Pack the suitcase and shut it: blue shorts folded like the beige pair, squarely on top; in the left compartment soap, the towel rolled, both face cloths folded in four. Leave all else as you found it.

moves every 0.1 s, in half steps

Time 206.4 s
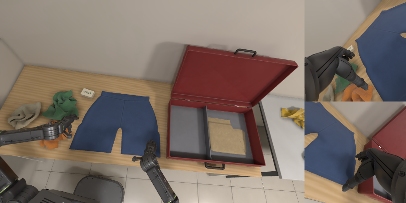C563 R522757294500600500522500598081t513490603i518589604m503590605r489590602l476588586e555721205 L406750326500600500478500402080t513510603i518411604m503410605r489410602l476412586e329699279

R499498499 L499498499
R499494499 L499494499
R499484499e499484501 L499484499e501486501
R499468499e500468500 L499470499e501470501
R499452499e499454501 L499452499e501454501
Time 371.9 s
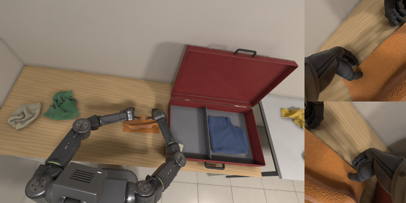C563 R535792364500599486496514599027t513519604i518559605m504559605r490560602l477562592e563743276 L494792363499599486494486401028t513481604i518440605m503440605r489440602l477438592e428724312

R498498491t500504500i500498500m500499500r500494500l500494500 L498498491t500496500i500502500m500501500r500506500l500506500
R496498490t501514497i500493498m500497499r500494500 L498498489t501486497i500507499m500504499e497514497
R498498489t500503500i500496500m500496500r500497500 L498500489t500496500i500504500m500504500r500503500e496516496
R498498489t500502500i500496500r500496500l500497500 L496500490t500497500i500504500m500504500r500503500l500503500e496516496
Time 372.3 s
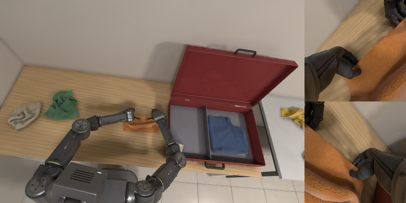C563 R535792362500599486496514599015t513527603i518554605m504556605r490555602l477556592e563743275 L494792362499599486494486401015t513473603i518446605m503444605r489445602l477444592e427725312

R499500490t499499502m500497501 L496500490i500503501m500504501
Rt500501500m499500500r500496500l500496500 Lt499500500i500501500m501500500r500505500l500504500
Rt501515496i500492498m500496499r500496500l499496500 Lt501489497i500507498m500503499r500505500l500504500
Rt503526488i499486495m500492497r500496500l500495500 Lt500501500i500502499m500501499r500501500l500501500
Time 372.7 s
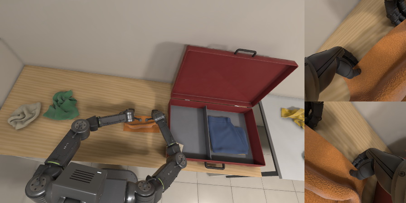C563 R535792361500599486496514599006t513532603i518549604m503553604r490550602l477552592e564743274 L494792361499599487494486401008t513470603i518450604m504447605r489450602l477448592e426726312

R497498497t503526487i499485494 Lt501492498i500506498m500504499r500504500l500504500
Rt503522488i499486494m500493497r500497500l500497500 Lt502485494i499510497m500506499
Lt503475488i499515494m500508497
Ri500485494m501494498r500498500l500498500 Lr500502500l501502500
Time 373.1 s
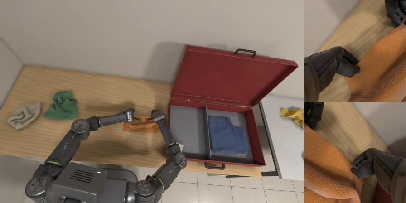C563 R535792361500599486496514599000t513536601i517549604m503549603r490547602l477548592e564743274 L494792361499599486494486401001t513465602i517452604m503452603r489453602l476451592e426726312

R499498499t504522488r500498500 Lt503478489i499515494m500506498r500502500l500503500
Ri499484494 Lt503478488
Rm500494498l500499500 Li500517493m501506498r500502500
Rr500499500l500499500 Lt504477488m501506498r500502500l500502500
Rt503523488i498483493m500494498r500498500l500498500 Lm501506498r500502500
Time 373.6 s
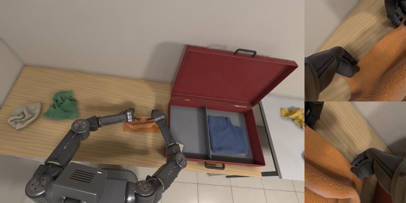C563 R535792361500599486496514599000t514536602i519549605m504547604r490545602l477547592e564743274 L494792361499599486494486401000t512465602i514452605m503453604r489455602l476454592e426726312

Li502518493
Rm500493497 Lt504476487m500507497r500502500l501501500
Rt502524487r500499500l500499500 Lt504476487
Ri492485494r500499500 Lt503475487i499518492m501508497l500502500
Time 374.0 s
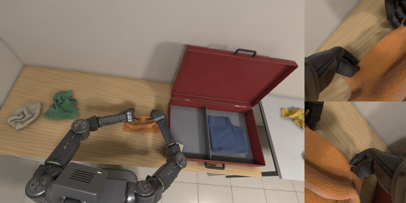C563 R535792361500599486496514599000t514537602i525546604m503547604r490544602l477545592e564743274 L494792361499599487494486401000t513465602i518452605m503453604r489457602l477455592e426726312

Ri492486494m501492497l500499500 Li498519492r500501500
Ri493485494r500499500 Lt503475487
Rt504524486i496482492r500499500l500499500 Lr500501500
R500496497 L497496497t503474486i498520491m500508496r500502500l500501500
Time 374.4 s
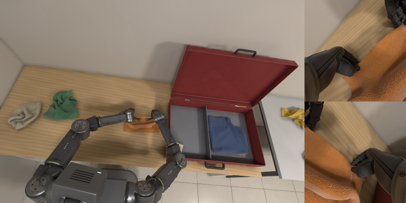C563 R535792361500599486496514599000t513538602i521548605m503547604r490543602l477544592e564743274 L494792361499599486494486401000t514465603i518452606m504454605r489459602l476457592e426726312

R499488496503500500500r500499500l499499500 L499488496
R498480491504500499500m500491496r500499500 L499480493503500500500m500509496
R496474490506500500500 L499474490506500500500
R498470489506502500500l500499500 L498472489507500499500
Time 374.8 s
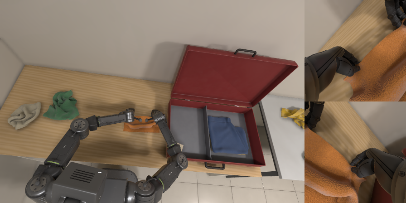C563 R535789361500599488496512599000t513537602i522547605m502547604r490542602l476543592e565742273 L494790361499599488494488401000t514465603i519453606m504454605r489460602l476458592e425725313

R498470489506502500500t504525486r500499500 L496472490507500499500l500501500
R498470489506502500500 L498470491507500499500
R496470487506502500500 L496468490
R498468483506502500500 L499466487506500500500
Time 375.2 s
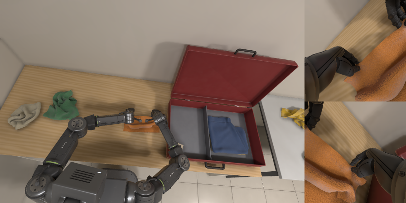C563 R535785359500600492497508600000t513538602i522547606m502547605r490541602l477543592e567741271 L494785359499600492494492401000t514465603i519453606m504454605r489460602l476459592e422723314

R499462479507502499500i495482492 L498462483507500499500e487478509
R498456474508502500500e525482483 L498458477507502499500e487466512
R497452470508502500500 L497452473507502499500e485452514
R497450467508502500500i499481491 L496450469507504499500e489440515
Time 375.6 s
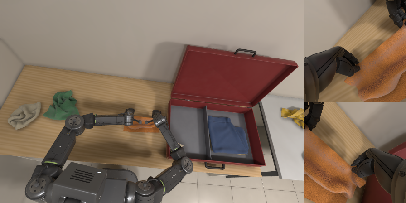C563 R535778355500600496499504600000t511538602i517548606m502547605r490541602l477543592e571739268 L494778356500600496493496400000t514465603i519453606m504454605r489460602l476459592e420718316

R497448465 L496448469507502499500e487438512
R497448465507500499500 L496448469507502499500e494434511
R496448463508500500500 L496448469506502500500e495434507
R497448465508502500500 L496448469507502502500e500430506
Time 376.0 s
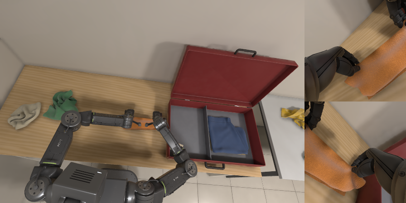C563 R535770350500600501499499600000t511538602i517548606m502547605r490541602l477543592e575736264 L494770352501600501492501400000t514465603i519452606m504454605r489460602l476459592e418708318

R497448465507502502500e513492485 L496448469507504502500i497521491e501430501
R496450463506502500500e519482480 L496448469508504500500e503430500
R497446465507502499500 L496446469t503473485e504424496
R497448465507502499500 L496448469507502499500m500509496r500501500e507424493
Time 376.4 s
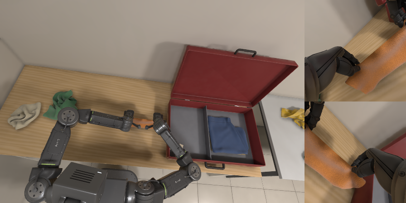C563 R534762345500600505501495600000t511538602i517548606m502547605r490541602l477543592e579732260 L493762347501600505490505401000t514465603i519453606m504454605r489460602l476459592e418696318

R497448465508502500500 L497448467507502499500i497521490e507428490
R497454467e522464480 L496454472506502500500l501501500e508436488
R497468476504500502500 L495468480m501509495e507454490
hold
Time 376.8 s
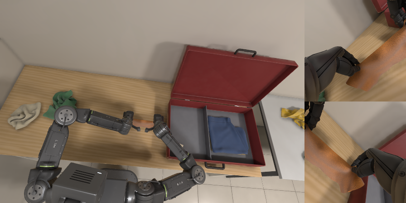C563 R534755340500600509501491600000t511538602i517548606m502547605r490541602l477543592e582727257 L493755343501600508489508401000t514465603i518453606m503455605r489461602l477460592e419685316

hold
R499496499 L497498497500500500500
hold
L497498497
